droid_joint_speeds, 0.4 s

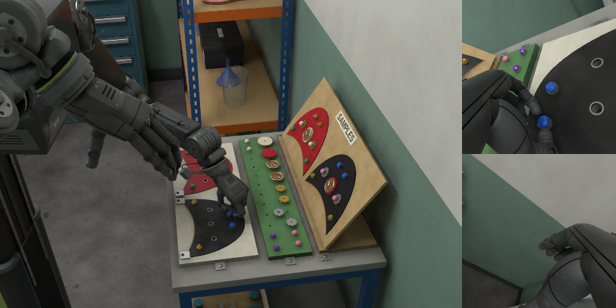R joints 37 122 -8 118 116 -70 20, 365 -389 546, 0 0 -100, 100 0 0, 81, tips 13 -10 103, 18 89 104, 3 90 105, -11 90 102, -24 88 86. L joints 10 26 -39 98 25 -52 2, 448 85 7, 0 0 -100, -79 61 0, 11, tips 14 -21 91, 15 -53 92, 5 -36 59, -8 -35 53, -18 -34 48. Torso joints 904. Base. Camera 517 -872 923, -5 80 -60, 100 5 -2

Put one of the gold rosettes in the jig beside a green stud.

[0.00, 0.00, 0.00, 0.00, 0.00, 0.00, 0.00, 0.00, 0.000, 0.000, 0.000, 0.000, 0.000, 0.000, 0.000, 0.000, 0.000, 0.000, 0.000, 0.000, 0.000, 0.000, 0.000, 0.03, 0.00, 0.13, 0.14, -0.08, -0.21, 0.20, 0.69, -0.001, 0.012, -0.001, -0.003, -0.020, 0.000, 0.000, 0.000, 0.007, 0.000, 0.000, 0.006, 0.000, -0.001, 0.003, 0.000, 0.000, 0.000, 0.000]
